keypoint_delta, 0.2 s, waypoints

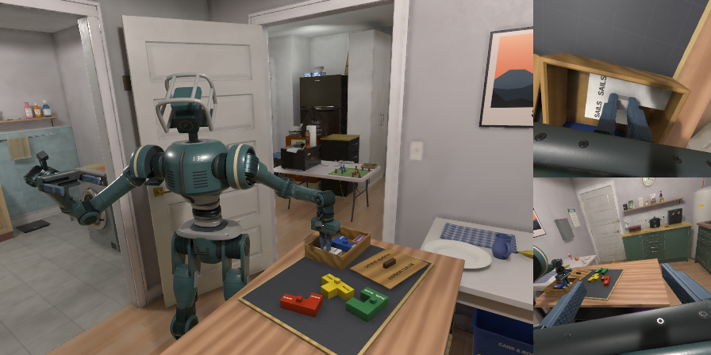R -600 257 961, 91 7 -42, -42 -3 -91, 110. L 211 626 1183, 0 100 0, -75 0 66, 16. Base. Camera 685, -1 26 97, 100 5 0

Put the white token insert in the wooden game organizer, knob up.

R500500500 L500501499488500510511500490 B500500500
